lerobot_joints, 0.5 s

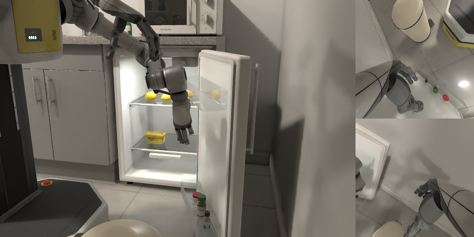R joints 80 61 -60 131 -117 92 -95, 491 -132 862, 0 0 -100, 100 0 0, 104, tips 9 -10 133, 25 112 135, 7 113 135, -11 113 131. L joints 45 42 -71 106 43 -82 -9, 561 205 547, 7 65 -75, -23 75 62, 56, tips 13 -15 134, 25 -87 135, 7 -87 135, -11 -43 71. Torso joints 530. Camera 787 -886 909, -22 94 -26, 97 22 0
{"right_j1.pos": 79.6, "right_j2.pos": 61.3, "right_j3.pos": -59.7, "right_j4.pos": 131.2, "right_j5.pos": -116.6, "right_j6.pos": 92.3, "right_j7.pos": -95.1, "right_grip.pos": 100, "right_thumb_x.pos": 8.8, "right_thumb_y.pos": -10.0, "right_thumb_z.pos": 133.1, "right_index_x.pos": 24.9, "right_index_y.pos": 112.2, "right_index_z.pos": 134.9, "right_middle_x.pos": 6.5, "right_middle_y.pos": 112.7, "right_middle_z.pos": 135.3, "right_ring_x.pos": -11.4, "right_ring_y.pos": 113.1, "right_ring_z.pos": 131.3, "left_j1.pos": 45.0, "left_j2.pos": 41.7, "left_j3.pos": -70.9, "left_j4.pos": 106.2, "left_j5.pos": 43.5, "left_j6.pos": -82.0, "left_j7.pos": -8.7, "left_grip.pos": 54, "left_thumb_x.pos": 12.7, "left_thumb_y.pos": -14.9, "left_thumb_z.pos": 134.2, "left_index_x.pos": 25.4, "left_index_y.pos": -86.7, "left_index_z.pos": 135.4, "left_middle_x.pos": 6.6, "left_middle_y.pos": -86.8, "left_middle_z.pos": 135.2, "left_ring_x.pos": -10.7, "left_ring_y.pos": -43.4, "left_ring_z.pos": 71.4, "t1.pos": 530.2}

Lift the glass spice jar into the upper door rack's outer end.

{"right_j1.pos": 79.0, "right_j2.pos": 62.9, "right_j3.pos": -59.4, "right_j4.pos": 133.4, "right_j5.pos": -116.1, "right_j6.pos": 92.3, "right_j7.pos": -94.5, "right_grip.pos": 100, "right_thumb_x.pos": 8.8, "right_thumb_y.pos": -9.9, "right_thumb_z.pos": 133.1, "right_index_x.pos": 24.9, "right_index_y.pos": 112.2, "right_index_z.pos": 134.9, "right_middle_x.pos": 6.5, "right_middle_y.pos": 112.7, "right_middle_z.pos": 135.4, "right_ring_x.pos": -11.4, "right_ring_y.pos": 113.0, "right_ring_z.pos": 131.4, "left_j1.pos": 42.3, "left_j2.pos": 38.4, "left_j3.pos": -73.1, "left_j4.pos": 98.4, "left_j5.pos": 38.5, "left_j6.pos": -74.3, "left_j7.pos": -11.5, "left_grip.pos": 53, "left_thumb_x.pos": 12.4, "left_thumb_y.pos": -15.0, "left_thumb_z.pos": 134.2, "left_index_x.pos": 25.6, "left_index_y.pos": -86.2, "left_index_z.pos": 135.4, "left_middle_x.pos": 6.5, "left_middle_y.pos": -86.6, "left_middle_z.pos": 135.2, "left_ring_x.pos": -9.9, "left_ring_y.pos": -43.3, "left_ring_z.pos": 71.3, "t1.pos": 530.2}
